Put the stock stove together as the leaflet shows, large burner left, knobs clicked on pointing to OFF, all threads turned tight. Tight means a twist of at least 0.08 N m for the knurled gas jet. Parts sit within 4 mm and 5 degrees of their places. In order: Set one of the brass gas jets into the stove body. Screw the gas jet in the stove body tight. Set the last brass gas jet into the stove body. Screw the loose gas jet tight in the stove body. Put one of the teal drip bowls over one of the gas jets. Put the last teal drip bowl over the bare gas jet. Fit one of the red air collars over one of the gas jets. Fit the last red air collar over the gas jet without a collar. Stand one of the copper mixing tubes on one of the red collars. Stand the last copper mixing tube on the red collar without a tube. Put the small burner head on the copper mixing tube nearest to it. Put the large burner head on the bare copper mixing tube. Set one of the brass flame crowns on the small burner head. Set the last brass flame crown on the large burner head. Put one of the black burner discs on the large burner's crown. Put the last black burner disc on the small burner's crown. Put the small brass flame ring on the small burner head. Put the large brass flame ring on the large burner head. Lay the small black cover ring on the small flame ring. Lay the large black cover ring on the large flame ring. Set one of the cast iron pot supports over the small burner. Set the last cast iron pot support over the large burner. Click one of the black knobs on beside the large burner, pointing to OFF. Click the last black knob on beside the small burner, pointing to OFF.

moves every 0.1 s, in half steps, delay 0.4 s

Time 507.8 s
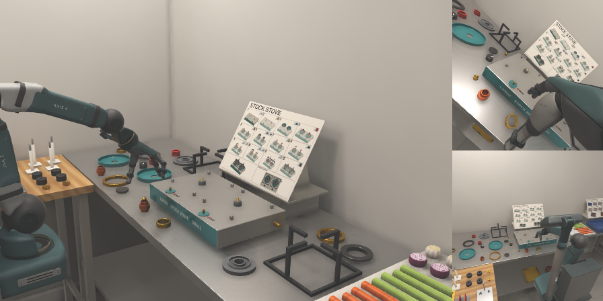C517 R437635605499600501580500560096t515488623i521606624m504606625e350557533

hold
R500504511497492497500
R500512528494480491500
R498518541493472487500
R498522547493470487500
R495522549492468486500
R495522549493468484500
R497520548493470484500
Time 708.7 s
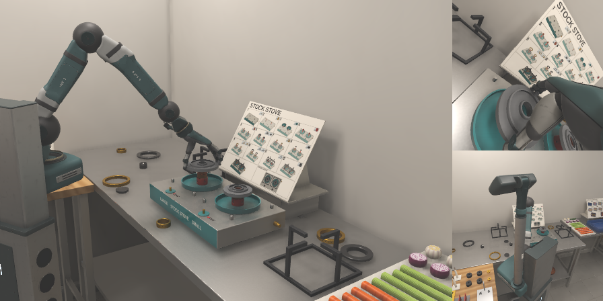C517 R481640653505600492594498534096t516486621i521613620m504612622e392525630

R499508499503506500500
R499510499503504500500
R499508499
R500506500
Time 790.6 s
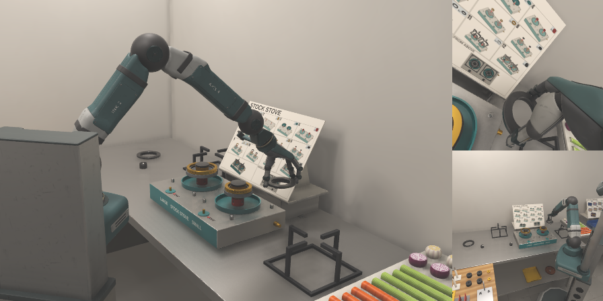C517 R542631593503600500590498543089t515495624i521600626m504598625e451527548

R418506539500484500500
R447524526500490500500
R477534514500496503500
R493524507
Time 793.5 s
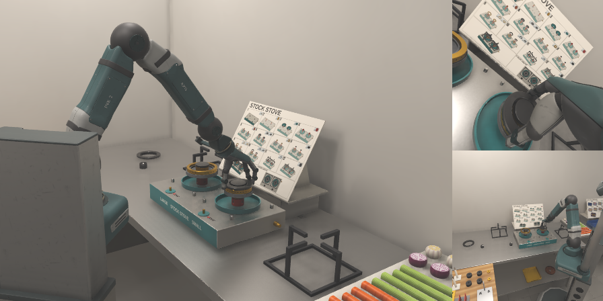C517 R514639605501600504585497553090t516493624i521600626m504597625e441523551

Rt500496499i500506497
Ri500501500
Rt500501500m500501500
hold
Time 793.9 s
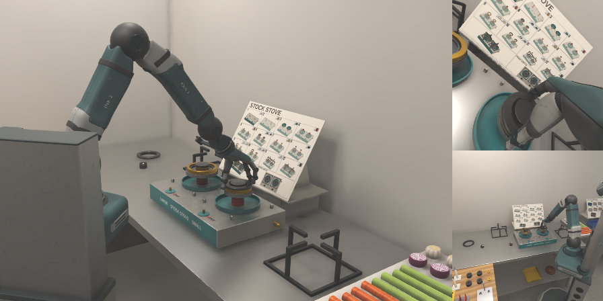C517 R514639605501600504585497553096t515488623i521606624m504604625e441523551

hold
R500482500
R499466501t500496498i500507496m500506496
R494456506499494499500t500489494i500514492m500512493
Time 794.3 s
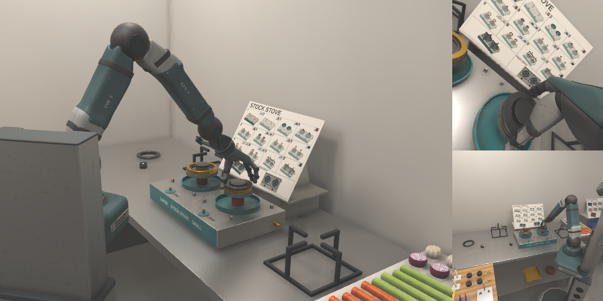C517 R514639605501600504585497553096t515487623i521607624m504608625e441523551

R490458513496488496500t502488493i500512492m500511493
R486478520493484496500t500491495i500507495
R484498521493484496500
R490504515496490499500t499499499
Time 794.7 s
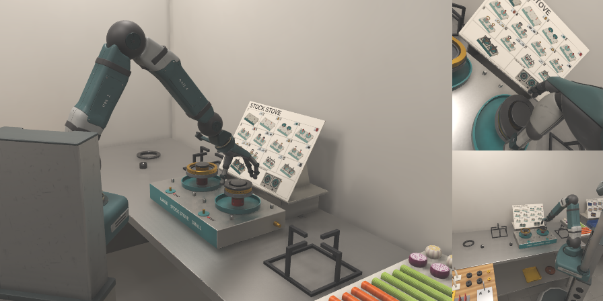C517 R513633606501600503584497555096t515483621i521612621m504613621e438521549

hold
hold
hold
R499500501 B500500502
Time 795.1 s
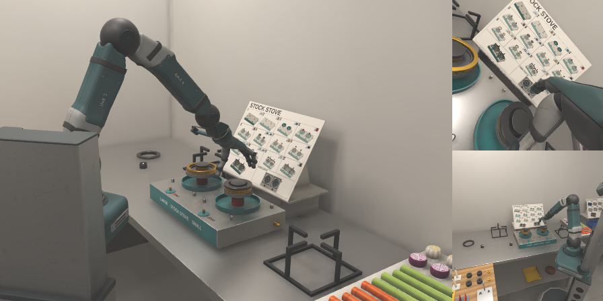C517 R511630609504600499577497563096t515475616i521619616m504619617e436520549

B500500510
B500500522
R499500501 B500500534
B500500544
R499500501500498500500 B500500553
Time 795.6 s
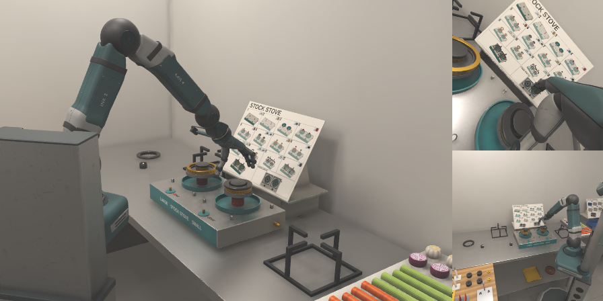C517 R510630610504600499577498564096t515475615i521619616m504619617e435520549

B500500561
B500500568
B500500573
B500500576
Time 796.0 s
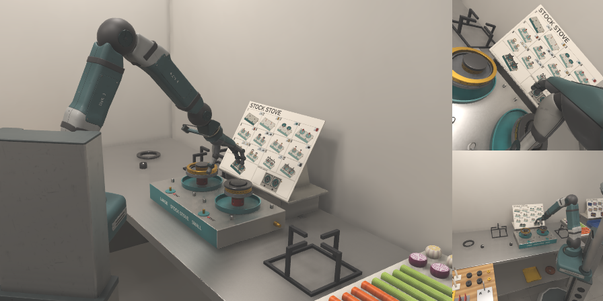C517 R499630621504600499569498572096t515475615i521619616m504619617e430520553

R499498501 B500500578
B500500578
R499500499 B500500576
B500500571
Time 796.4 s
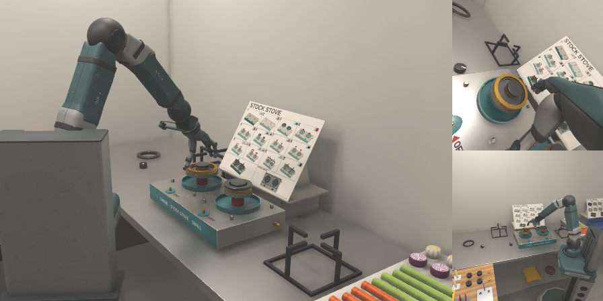C517 R474630639504600500552498585096t515475615i521619616m504619617e421520557

R500500500 B500500566
B500500559
R500500500 B500500550
B500500540
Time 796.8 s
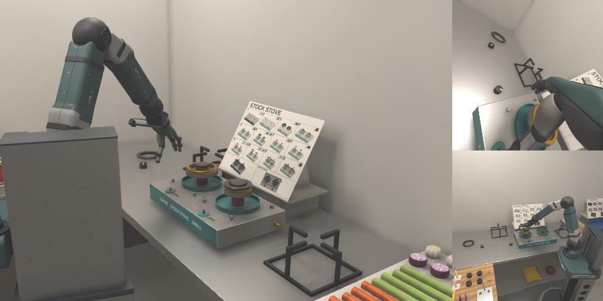C517 R443630651504600501531498595096t515475615i521619616m504619617e411520560

B500500530
R501500501500500500500 B500500519
R503500500
B505500501
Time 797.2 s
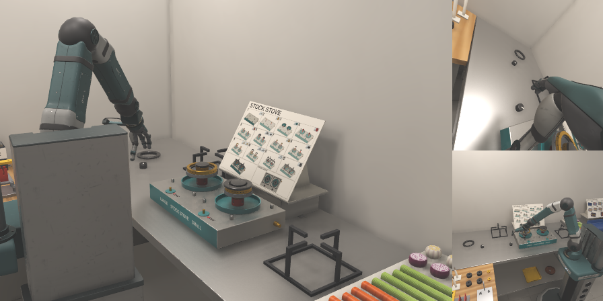C517 R419630655504600502515498599096t515475615i521619616m504619617e404520560

B514500499
B525500500
B534500500
B542500500
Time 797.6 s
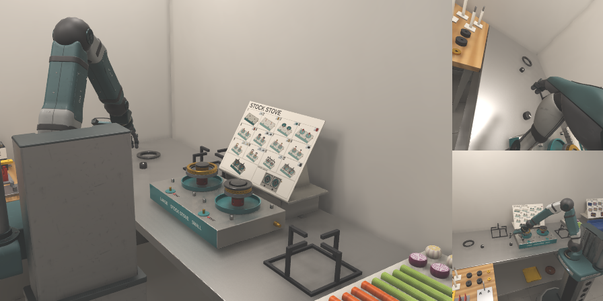C517 R413630656504600502510498599096t515475615i521619616m504619617e402520560

B550500500
B557500500
B562500500
B565500500
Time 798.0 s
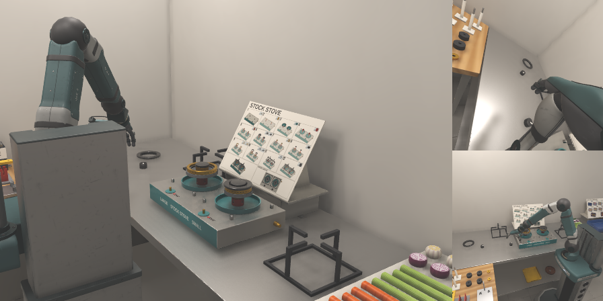C517 R406630666504600502510498599096t515475615i521619616m504619617e394520572

B567500500
B568500500
B567500500
B564500500
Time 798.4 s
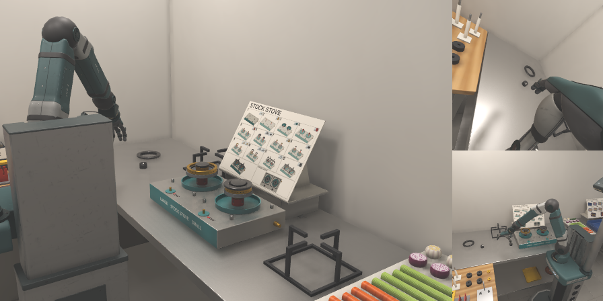C517 R392630687504600502510498599096t515475615i521619616m504619617e379520594

B560500501
B554500501
B548500500
B540500500
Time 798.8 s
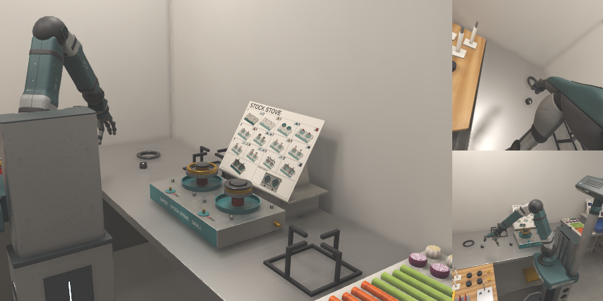C517 R376630711504600502510498599096t515475615i521619616m504619617e363520618

B531500500
B522500500
B512500500
B503500495
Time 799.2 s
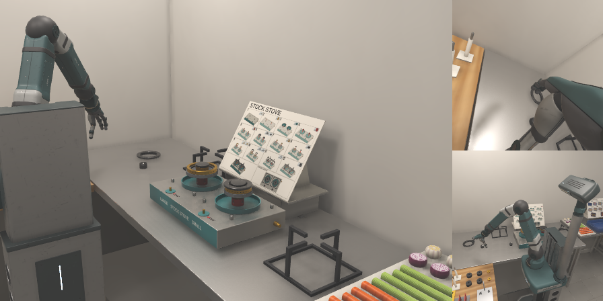C517 R363630730504600502510498599096t515475615i521619616m504619617e351520636

B499500482
B499500464
R501500501 B500500449
B500500440
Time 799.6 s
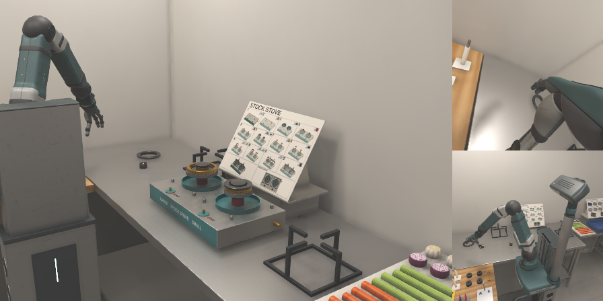C517 R358630737504600502510498599096t515475615i521619616m504619617e348520641

R503500500 B500500440
B500500448
B500500463
B500500481
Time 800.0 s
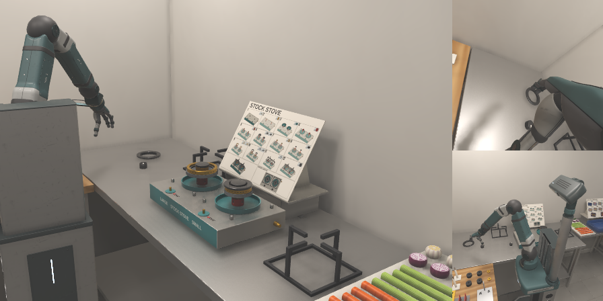C517 R375630735504600501522498598096t515475615i521619616m504619617e354520641

R499500499
R497500500
hold
hold
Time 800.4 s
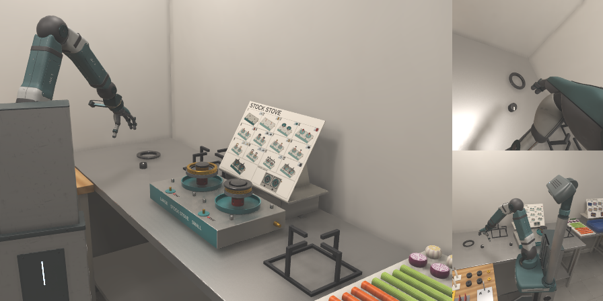C517 R395630730504600501535498594096t515475615i521619616m504619617e360520640

hold
R504512518500498500500
R507524541499496499500
R512536564499496499500
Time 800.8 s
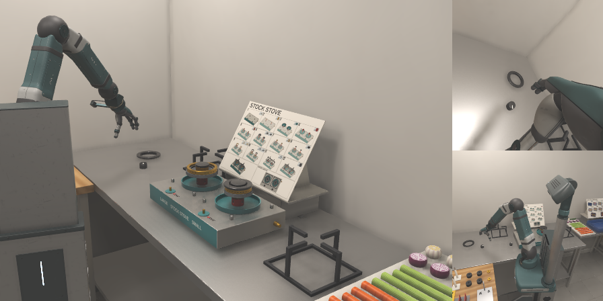C517 R395630730504600501535498594096t515475615i521619616m504619617e360520640

R515544578500494497500
R515548584500494497500
R515550586500494497500
R516550588500494497500
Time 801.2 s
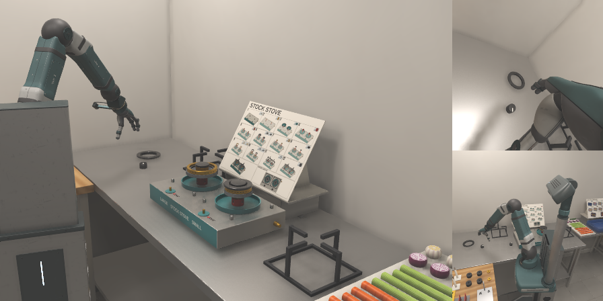C517 R396635738505600500533498594096t515475615i521619616m504619617e363525648

R516550588501494499500
R515550586501494499500
R515550586503494497500
R516550588503494497500
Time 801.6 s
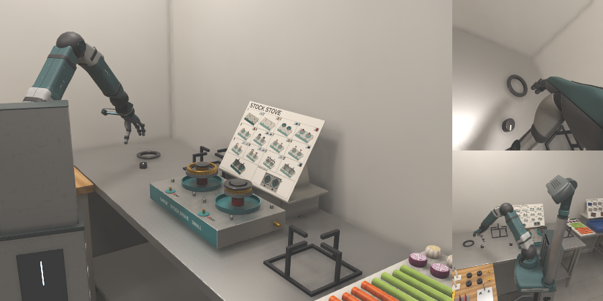C517 R400646757506600499528499596096t515475615i521619616m504619617e368538665

R516550588500494497500
R515548584
R514544579503496497500
R511534562503496497500
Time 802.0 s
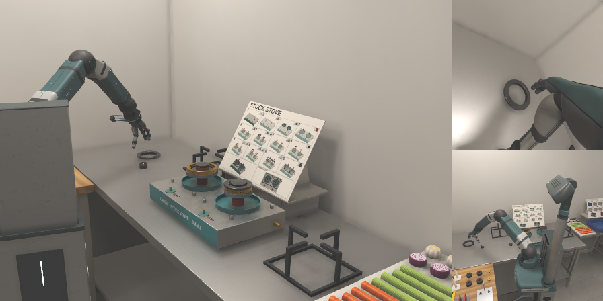C517 R403657776508600499524499597096t515475615i521619616m504619617e371555678

R507524544
R504512524
hold
hold
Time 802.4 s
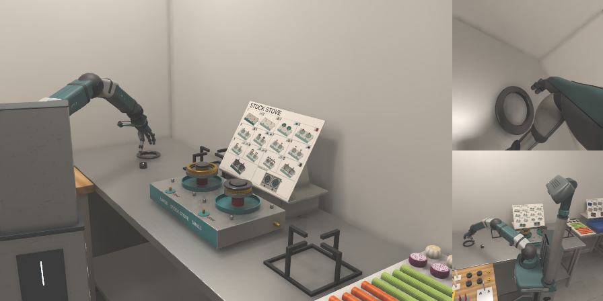C517 R406666792509600498521500598096t515475615i521619616m504619617e373578688

hold
R500516500
R500532500t500502501i500497502m500497502
R500534500t500503502i500499501m500499500
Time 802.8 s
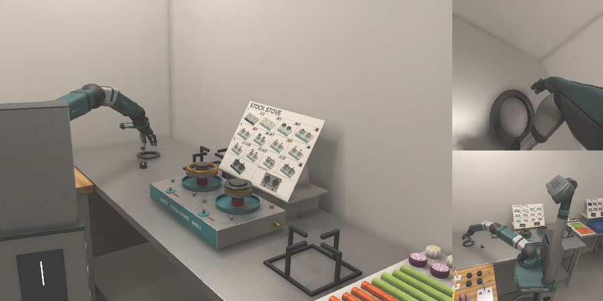C517 R407668795509600499521499598096t515475615i521619616m504619617e373583689

R501528499t500508504i500495502m500497501
R501518499t500502501i500499500m500501500
R500510500t500504502i500495502m500498501
Rt500510503i500493503m500496501
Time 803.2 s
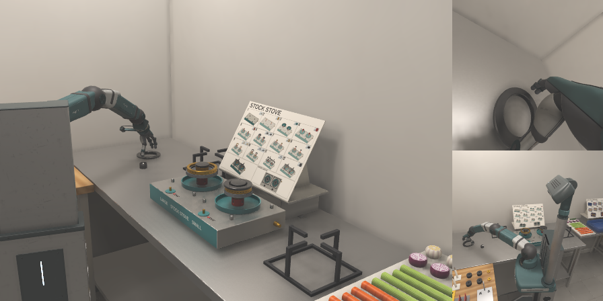C517 R407673795509600499521499598096t515476616i521617617m504618618e374587689

Rt500498499i500502499m500501500
Rt500502501i500499500m500499500
Rt500509503i500494502m500498501
Rt500517505i500489504m500493502
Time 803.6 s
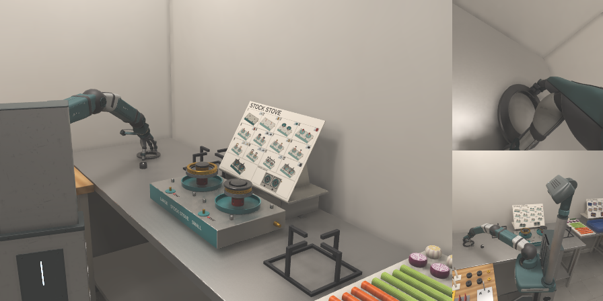C517 R407676795509600499521499598096t515481619i521614618m504616619e374589690

hold
hold
Rt500515504i499490504
hold
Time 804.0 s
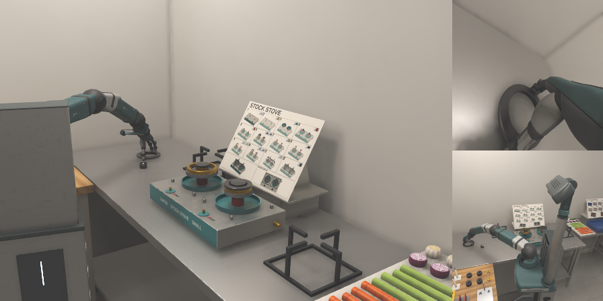C517 R407676795509600499521499598096t515483620i521613618m504613620e374589690

Rt500516504i499489505m500496502
Ri499488504m500495502
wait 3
R500480500
R501456499
R504432490
R511420477501502499500
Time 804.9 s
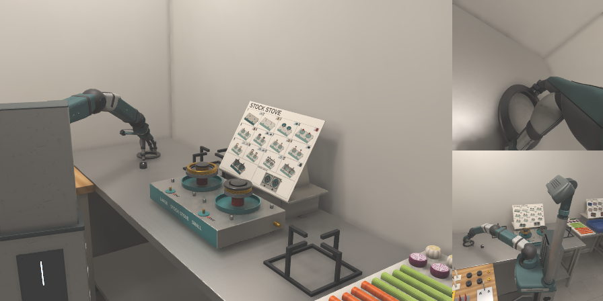C517 R407676795509600500521498598096t515484620i521613619m504612621e374588690

R524424454500506500500
R536438431500508500500
R543452415500510500500
R546464410499512501500
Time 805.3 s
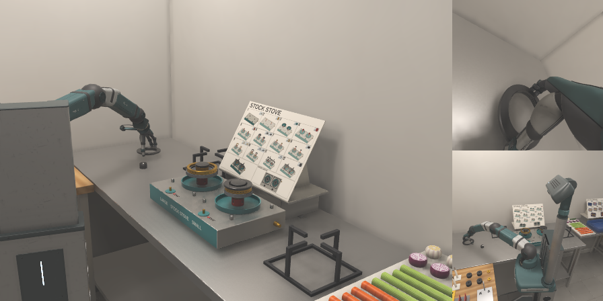C517 R408666794510600500521498598096t515484620i521613619m504612621e374577687

R550472408499514501500
R552476407499514501500
R552478404497514500500
R552478404497514500500
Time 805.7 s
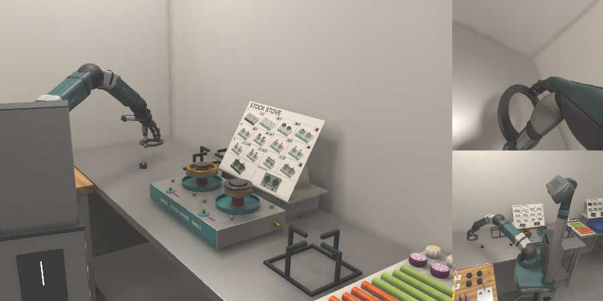C517 R416654778510600500527497596096t515484620i521613619m504612621e376557677

R553478406499516501500
R552478407500516500500
R552478404500516500500
R552478404497516500500
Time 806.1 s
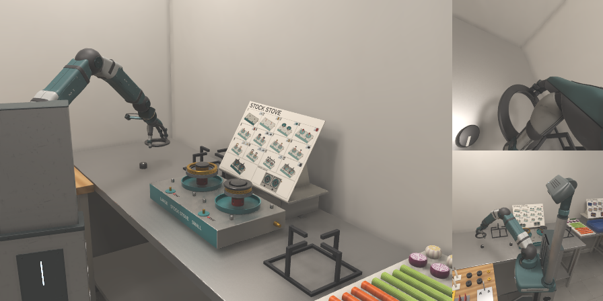C517 R426649758510600498537498593096t515484620i521613619m504612621e379545667

R553478406497518500500
R553478406500518500500
R553478403500520500500
R552478404499520501500
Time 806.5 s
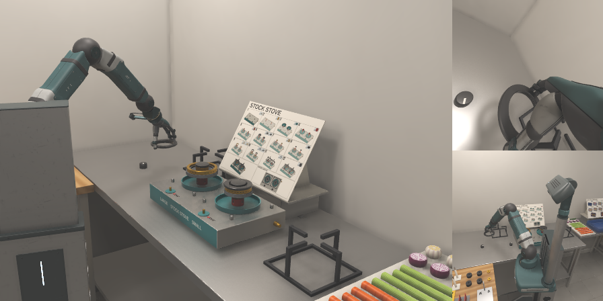C517 R436645738509600498549498587096t515484620i521613619m504612621e381536656

R553476406497520500500
R554476404499520499500
R553478403499520499500
R552478404499520501500
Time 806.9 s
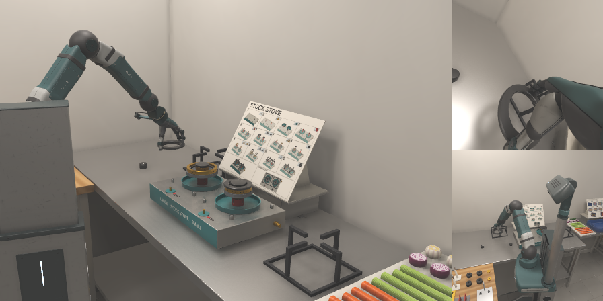C517 R447640718509600497560498580096t515484620i521613619m504612621e382530645

R552478404499522501500
R553478403500522500500
R552478401499520499500
R550478403499520499500
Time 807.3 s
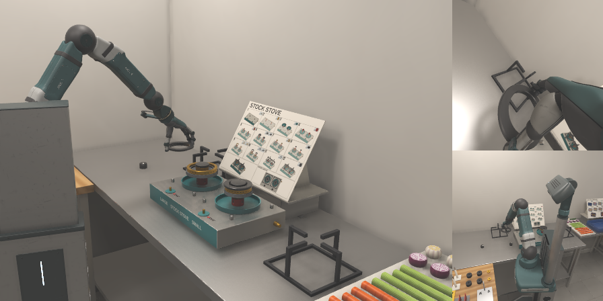C517 R458636698508600495572498570096t515484620i521613619m504612621e382526636

R552480404500522500500
R552484404500522500500
R550492406500520500500
R543504413499518499500
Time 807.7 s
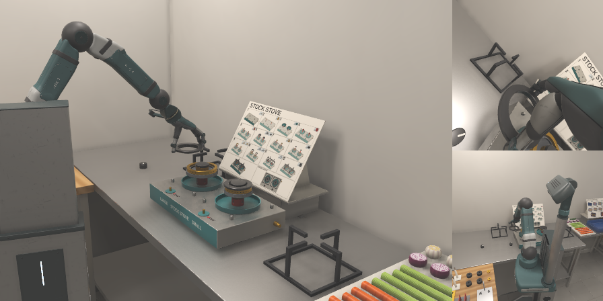C517 R468631678507600494582498557096t515484620i521613619m504612621e383524628

R529522444499512499500
R514534475
R504524490i499488504m502495501
hold
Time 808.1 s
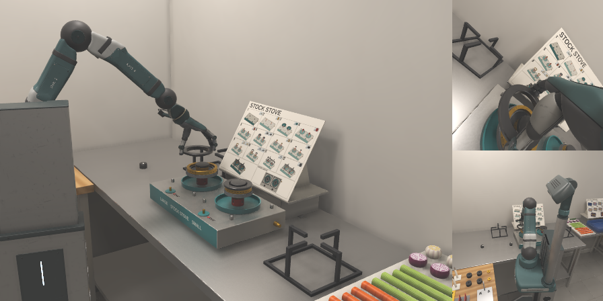C517 R479629658505600493590498544096t515484620i521613619m504612621e385524622

R500496497500500500500
hold
hold
R499508501499498499500
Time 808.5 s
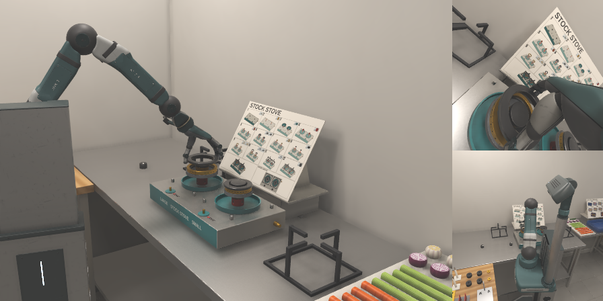C517 R482635653506600492592498540096t515484620i521613619m504612621e389526622

R497516500497496497500
R497518500
R500516500
R499512499
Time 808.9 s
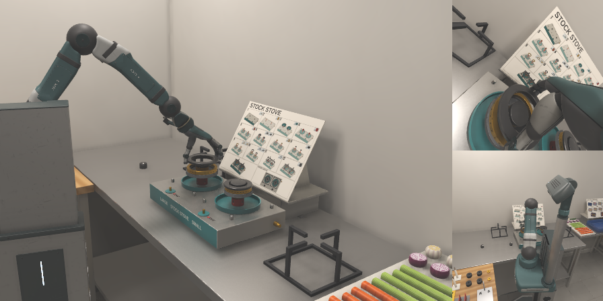C517 R482635653506600492591498540096t515484620i521613619m505612621e389526622

R499508499
R499504501
hold
hold
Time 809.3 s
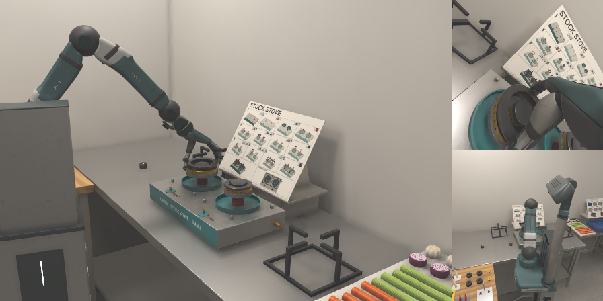C517 R481639653507599491591498542096t515484620i521613619m505612621e391527623

Rm499495501
hold
hold
R499498499
